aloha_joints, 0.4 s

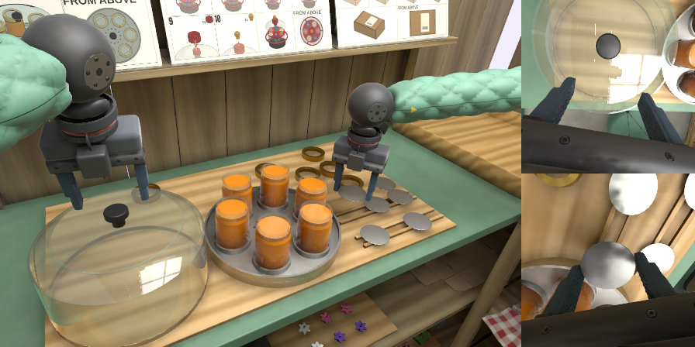R joints 108 47 -105 116 -80 83 -58, 687 -175 91, 0 0 -100, -82 -57 0, 65. L joints 118 66 -97 120 100 -91 45, 655 330 251, 20 -4 -98, -18 -98 0, 80. Torso joints 497. Base. Camera 191 332 559, 74 -39 -54, -45 -89 3
[2.059, 1.149, -1.696, 2.103, 1.753, -1.593, 0.778, 0.72, 1.881, 0.827, -1.832, 2.026, -1.401, 1.452, -1.017, 0.59, 0.497, 0.000, 0.000, 0.000]

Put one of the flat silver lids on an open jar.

[2.059, 1.148, -1.696, 2.101, 1.753, -1.593, 0.777, 0.72, 1.926, 0.716, -1.778, 1.949, -1.315, 1.502, -0.982, 0.56, 0.496, 0.000, 0.000, 0.000]
